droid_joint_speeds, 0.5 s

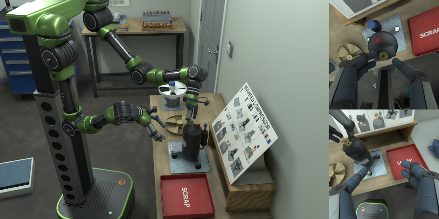R joints 17 -5 133 54 -97 74, 519 -223 1101, 71 7 -71, 9 -100 0, 75, tips 0 -47 145, 12 46 147, -12 46 147. L joints -23 44 70 38 -101 114, 639 -83 1087, 1 3 -100, -19 -98 -3, 34, tips 0 26 145, 12 -25 147, -12 -25 147. Torso joints 711. Base. Camera 726 -1291 2017, -14 80 -59, 98 18 1

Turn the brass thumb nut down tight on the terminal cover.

[0.00, 0.00, 0.00, 0.00, 0.00, 0.00, 0.40, 0.000, 0.000, 0.000, 0.000, 0.000, 0.000, 0.000, 0.000, 0.000, -0.01, -0.08, 0.12, -0.12, 0.19, 0.33, 0.72, 0.000, 0.000, 0.000, 0.000, 0.000, 0.000, 0.000, 0.000, 0.000, 0.000, 0.000, 0.000, 0.000]
